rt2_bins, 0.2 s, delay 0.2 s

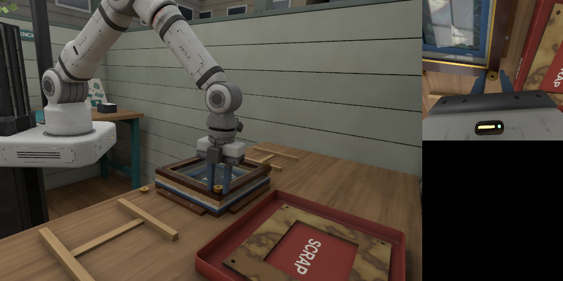R 556 -332 80, 0 0 -100, 85 -53 0, 31. Base. Camera 466 -892 351, 11 96 -26, 99 -10 5

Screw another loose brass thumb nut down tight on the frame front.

0 128 128 128 128 128 168 208 128 128 128
